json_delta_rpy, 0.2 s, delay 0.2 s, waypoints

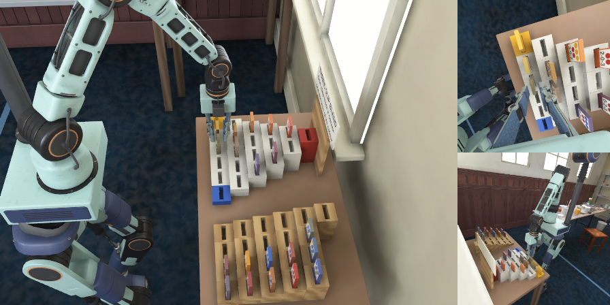R 419 204 94, 1 0 -100, 100 0 1, 26. Base. Camera 383 -730 1153, 4 63 -78, 100 -7 0

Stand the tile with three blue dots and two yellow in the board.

{"arm": {"position": {"x": 39.2, "y": -66.0, "z": 41.3}, "rotation": {"roll": 0.0, "pitch": 0.6, "yaw": 0.1}}, "base": {"forward": 0.1, "left": 0.1, "turn_left": 0.0}}
